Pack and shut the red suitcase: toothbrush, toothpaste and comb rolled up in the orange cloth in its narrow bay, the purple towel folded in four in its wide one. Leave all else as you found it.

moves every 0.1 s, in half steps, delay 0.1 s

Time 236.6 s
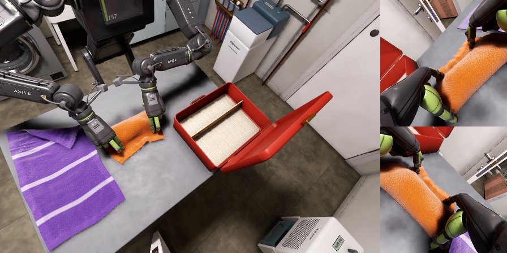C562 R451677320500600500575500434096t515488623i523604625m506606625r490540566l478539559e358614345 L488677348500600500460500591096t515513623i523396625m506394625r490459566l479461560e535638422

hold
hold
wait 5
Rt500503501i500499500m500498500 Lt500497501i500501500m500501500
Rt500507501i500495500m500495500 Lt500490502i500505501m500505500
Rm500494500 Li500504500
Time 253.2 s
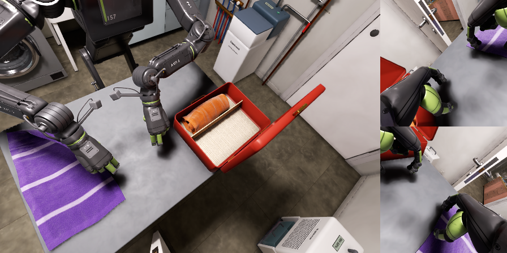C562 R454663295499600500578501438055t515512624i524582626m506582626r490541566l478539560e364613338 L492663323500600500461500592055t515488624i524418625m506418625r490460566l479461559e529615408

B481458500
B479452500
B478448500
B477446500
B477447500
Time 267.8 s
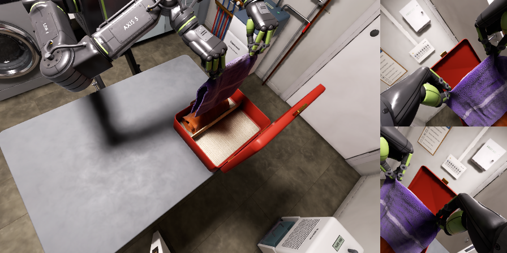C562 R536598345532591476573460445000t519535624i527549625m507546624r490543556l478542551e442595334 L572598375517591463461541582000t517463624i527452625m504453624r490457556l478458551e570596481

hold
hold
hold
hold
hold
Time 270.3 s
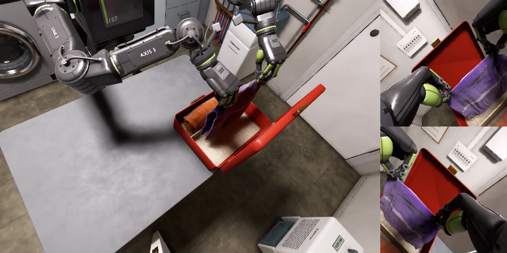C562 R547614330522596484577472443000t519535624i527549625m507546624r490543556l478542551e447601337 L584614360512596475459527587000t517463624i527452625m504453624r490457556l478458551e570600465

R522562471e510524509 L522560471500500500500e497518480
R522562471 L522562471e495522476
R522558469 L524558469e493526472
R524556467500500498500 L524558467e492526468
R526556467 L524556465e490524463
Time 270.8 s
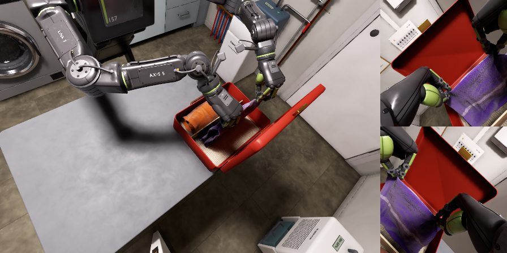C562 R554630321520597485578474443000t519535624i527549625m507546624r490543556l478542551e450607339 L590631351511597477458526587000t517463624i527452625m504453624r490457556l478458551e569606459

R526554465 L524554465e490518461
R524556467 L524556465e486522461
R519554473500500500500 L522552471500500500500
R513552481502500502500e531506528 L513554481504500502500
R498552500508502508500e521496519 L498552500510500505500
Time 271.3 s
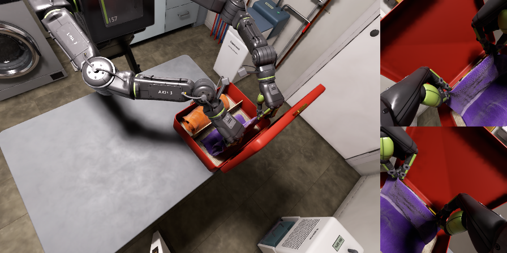C562 R561646313520597485578475443000t519535624i527549625m507546624r490543556l478542551e457612346 L598647342511597477458525587000t517463624i527452625m504453624r490457556l478458551e566612449

R485546517511502515500e513486511 L483546515516500507500
R475540527511500517500e506488502 L475540527520500507500
R470534530511500517500e502494500 L470536530520500507500
R472530529513500517500 L472530529520500509500
R475530527513500517500 L475530527520500509500
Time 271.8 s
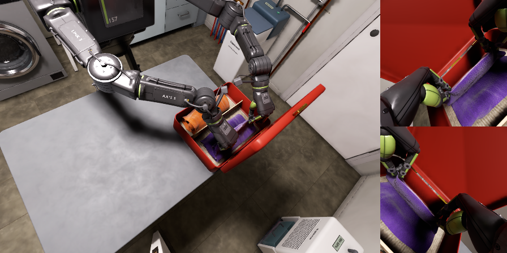C562 R558659317508599494580490441000t519535624i527549625m507546624r490543556l478542551e458610347 L594660347505599491457510590000t517463624i527452625m504453624r490457556l478458551e565614448

R477530527511500515500 L477528525518500507500
R477526525511500515500 L479526523516500507500
R481518519509500513500 L483518519512500507500
R485512513506500508500 L485512513510500505500
L492506508
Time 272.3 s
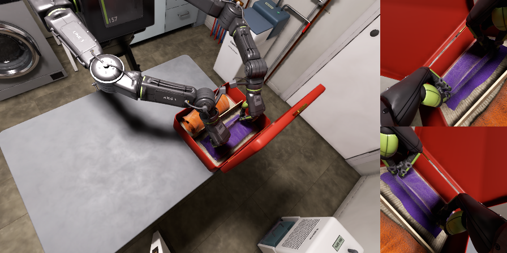C562 R553667323495600504580507441000t519534624i527549625m507546624r490543556l478542551e460612348 L589668353497600505457494590000t517463624i527452625m504453624r490457556l478458551e565616448

Rt500526490
hold
hold
Rm498489494
R496498502
R496496502t499523491i493489495m498492495r500499501l500500501 L496494502t500479491i494510496m501507496
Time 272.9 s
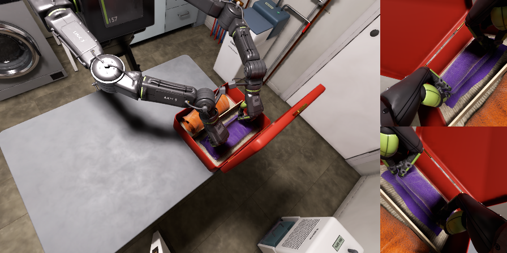C562 R552668324493600505580509441000t519535624i527549625m507546624r490543556l478542551e460612348 L588669354496600508457491590000t517463624i527452625m504453624r490457556l478458551e565616447

R496494502t498509496i496501499m501506499r500498503 Lt499496497i498497500m502492500r500501502l501502502
Rt497494499i498516500m501520501r500499505l501498505 L498492500t498516500i498477501m501475502r500502507l500501504
Rt496488500i500518500m500522501r500498506l501497507 L498494500t498523500i500470501m502472502r500502506l500502505
R496496502t496484501i500520499m499524502r500499504l501498506 Lt499525501i498473499m501474501l500501504
Rt498490501i499510500m499512501r500500502l500499504 Lt499513500i498485498r500500502l500500502
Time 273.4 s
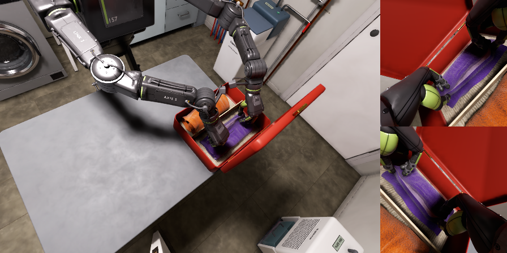C562 R552668324493600505580509441014t516532623i525561626m507560624r490542560l479540555e460612348 L588668354497600508457491590024t515473624i525435627m505433625r490459561l478460555e565615447

Rt499497501i499503500m499504501r500500502 Lt500504500m500494500r500500502l501500502
R496496500m500499500r500500502 L496496502m500499500r500500502
R496492500r500500502 L496490502r500500502l500500502
R496482502r500500502 L498482502r500500502l500500502
R496470502 L498470500
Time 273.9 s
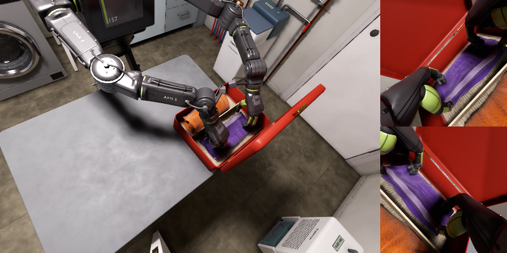C562 R552667324493600505580509441033t514523625i524571626m506571625r490541564l478539559e460612348 L588668354497600508457491590051t515486624i523420625m506420625r490459564l479460558e565615448

R496458502r500499501 L496456502
R496448502 L496444502
R494444502e500468496 L496442502e502470494
R484444505e489462485 L496438498496500498500
R463446510 L494434496488500495500
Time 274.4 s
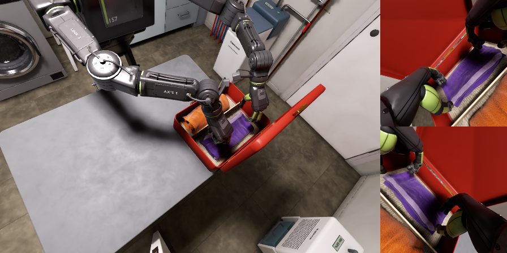C562 R552656324493600505580509441033t515523625i524571626m506571625r490540566l478539559e459606347 L588656354497600508457492590051t515486624i523420625m506421625r490459566l478461559e566610448

R441446517 L490428493480500491500
R423446524 L487418489471500486500
R409452525 L485418487467500484500
R401460525 L485418485465502484500
R397468521498500498500 L485418483465502484500e505494520
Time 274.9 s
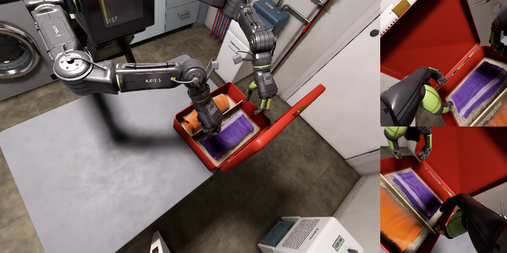C562 R536643329494600505580508441033t515523625i524570626m506571625r490540566l478539559e443599335 L587637351506599488457514589051t515486624i523420625m506421625r490459566l478461559e568606454

R395480515494502492500 L487422483465500484500e505490520
R389492510491506487500 L489422481465500484500e503494514
R388502506489506485500 L491426478465500484500
R390504504489504483500 L496422470467500484500
R392506504489504485500e382512496 L498424464471502486500
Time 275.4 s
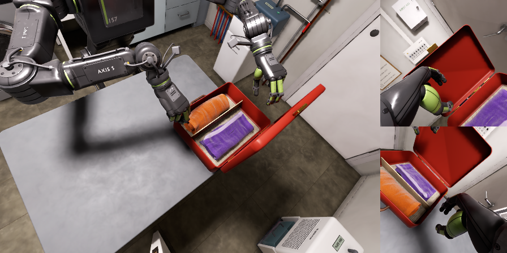C562 R509638332503600497578496438033t515523625i524570626m506571625r490540566l478539559e415600326 L585616344520588456463548579051t515486624i523420625m506421625r490459566l478461559e569605459

R406506503491504487500e398508505 L505420452475502489500
R430504504494504492500e425508508 L509418442480500491500
R460500502496502494500e458506508 L513416435482500493500
R484504501e482502503 L518430433484500493500
R496500502 L517438441486500493500
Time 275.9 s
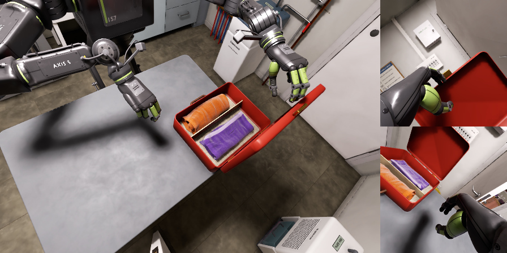C562 R488639332514598489575482436033t514523625i524570626m506571625r490540566l478539559e391603326 L587594330528574439469567567051t515486624i523420625m506421625r490459566l478461559e567601448

L512452459490500495500
L507470478494500498500
L502484492496498498500
hold
hold
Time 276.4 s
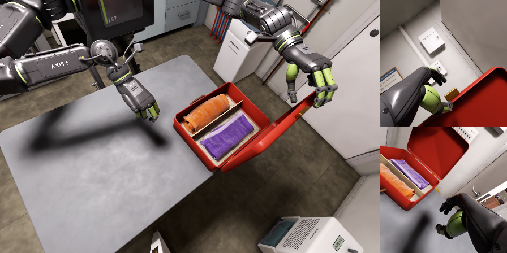C562 R488640332514598489575482436033t515523625i524570626m506571625r490540566l478539559e391602326 L590584319530568434472573562051t515486624i523420625m506421625r490459566l478461559e562596437

hold
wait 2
R500498502 L498498504
R502498502
hold
hold
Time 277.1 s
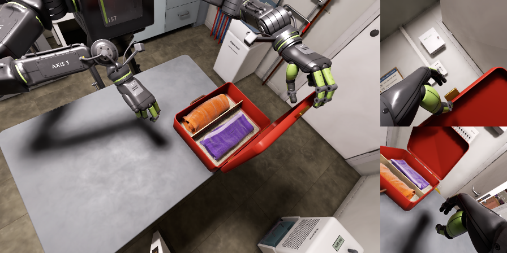C562 R488640332514598489575483436033t514523625i524570626m506571625r490540566l478539559e391602326 L590584319531568434472573562051t515486624i523420625m506421625r490459566l478461559e562597437

hold
R498498502 L504498496
L511500489
L517504479502500500500
L524510471
L524518471502500500500
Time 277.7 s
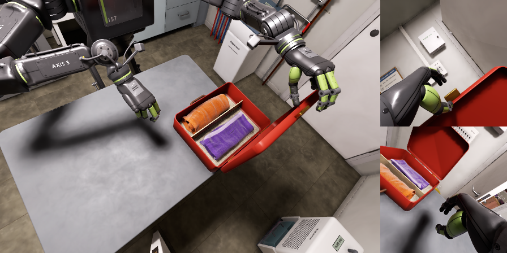C562 R488640332514598489575482436033t515523625i524570626m506571625r490540566l478539559e391602326 L593585316531569434471573562051t515486624i523420625m506421625r490459566l478461559e561596434

L517524479
L506524496500500500500
L493524512
L485514527500500502500
L474504535502500502500
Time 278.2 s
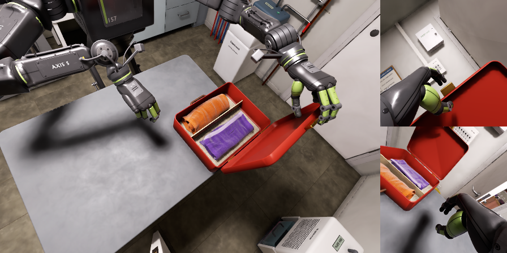C562 R488640332514598489575483436033t514523625i524570626m506571625r490540566l478539559e391602326 L596591312530570435471572563051t515486624i523420625m506421625r490459566l478461559e559597431

L466498544506500502500
L457494550508500502500
L453496558508500504500e522500547
L449500565508500504500
L444506571506500502500
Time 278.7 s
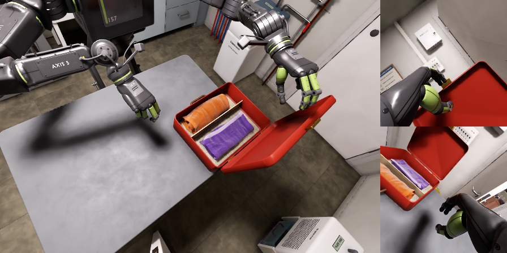C562 R488640332514598489575483436033t514523625i524570626m506571625r490540566l478539559e391603326 L586592324529573438470568566051t515486624i523420625m506421625r490459566l478461559e564600442

L440512575
L438522575
L440530575500502500500e513518563
L440538573496502498500
L442544571492500498500
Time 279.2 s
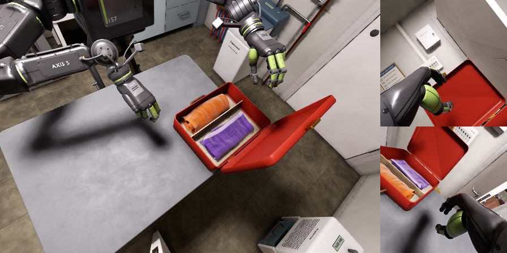C562 R488640332514598489575483436033t514523625i524570626m506571625r490540566l478539559e391603326 L571596343528574439469567567051t515486624i523420625m506421625r490459566l478461559e569605458

L441554565490500495500
L443562557488500495500
L447572547486500493500
L452578542486500493500
L458580536490500495500e484552537
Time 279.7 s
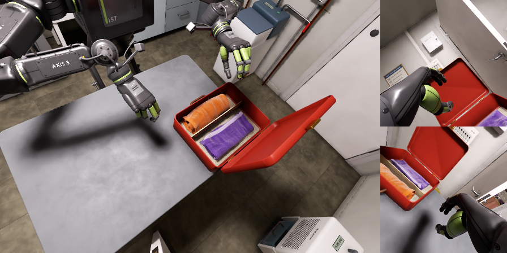C562 R488640332514598489575483436033t514523625i524570626m506571625r490540566l478539559e391603326 L556611359532566432472575560051t515486624i523420625m506421625r490459566l478461559e568617473

L464584532492500498500e484546537
L474580529
L481576525498500498500
L485568519498500498500
L487560515
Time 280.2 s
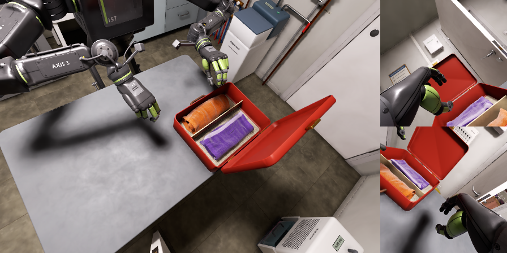C562 R488640332514598489575483436033t514523625i524570626m506571625r490540566l478539559e391603326 L547633367534561428475580555051t515486624i523420625m506421625r490459566l478461559e563630482

L487552511
L489546511
L491538510
L494532508
L496530506e496506506
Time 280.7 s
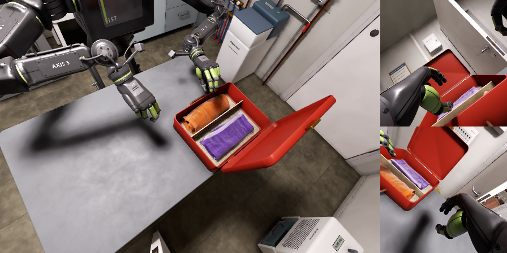C562 R488640332514598489575483436033t514523625i524570626m506571625r490540566l478539559e391603326 L545647370534560428475580555051t515486624i523420625m506421625r490459566l478461559e559637486

L498530506
L498528504
L498528502
L500522500
L498520500
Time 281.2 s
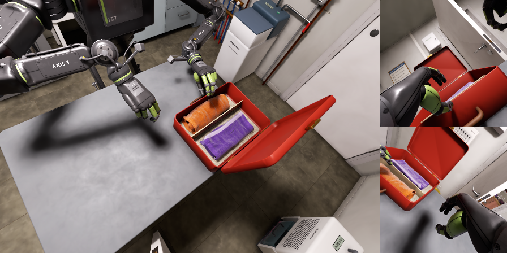C562 R488640332514598489575483436033t514523625i524570626m506571625r490540566l478539559e391603326 L544655371534560428475580555051t515486624i523420625m506421625r490459566l478461559e557640488

L498518502
L498516502
L500514502
L500514502
L500510502
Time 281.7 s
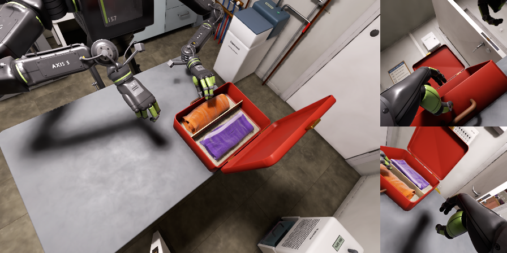C562 R488640332514598489575483436033t514523625i524570626m506571625r490540566l478539559e391603326 L544660371534560428475580555051t515486624i523420625m506421625r490459566l478461559e556642488

L500506500
hold
hold
L498498502
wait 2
L498502502
L498508502
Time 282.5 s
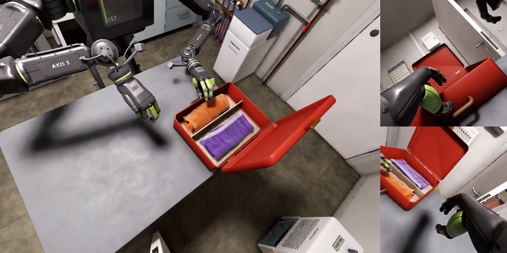C562 R488640332514598489575483436033t514523625i524570626m506571625r490540566l478539559e391603326 L544662371534560428475580555051t515486624i523420625m506421625r490459566l478461559e555643488

L500510502
L500508502
L498504500
hold
hold
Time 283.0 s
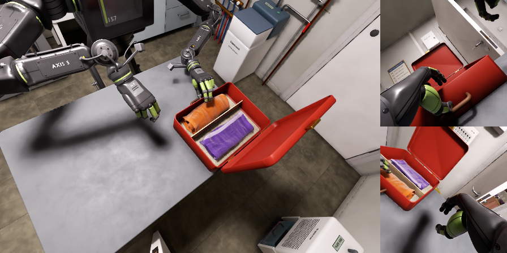C562 R488640332514598489575483436033t514523625i524570626m506571625r490540566l478539559e391603326 L544665371534560428475580555051t515486624i523420625m506421625r490459566l478461559e554644488

hold
hold
L500498502
hold
hold
L500498502
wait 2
L500502500
L500508500
L498510502
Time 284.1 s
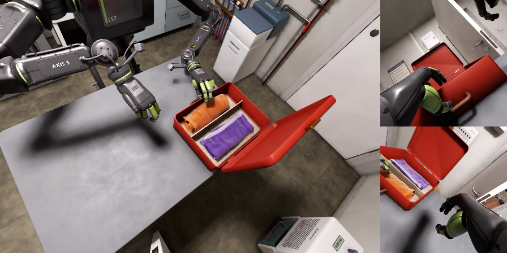C562 R488640332514598489575483436033t514523625i524570626m506571625r490540566l478539559e391603326 L544665371534560428475580555049t515485624i523420625m506421625r490459566l478461559e554644488

L498512502
Lt500504500
L500510500t500506500
Lt500508500
Lt501509500
Lt501510500
L500514500498500500500t501511501e500502498
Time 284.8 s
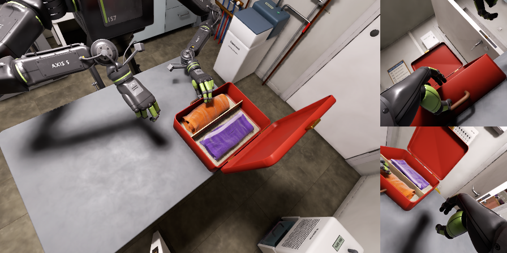C562 R488640332514598489575482436033t514523625i524570626m506571625r490540566l478539559e391603326 L544666371534561428475580555045t514481624i523420625m506421625r490459566l478461559e554644488

L500518500t501512501
L500524500t501513501
L502526498t502515500
L502526498t502517500
Lt502519500
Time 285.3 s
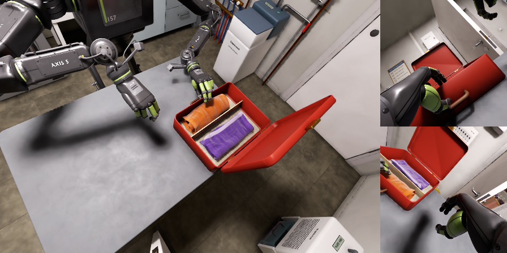C562 R488639333514598489575482436033t514523625i524570626m506571625r490540566l478539559e391603326 L544666371534560427475580555043t514478624i523420625m506421625r490459566l478461559e554644488

Lt502522500
Lt503523500
Lt503525499
Lt503526499
L502532498t503527499
L502538498t503527498
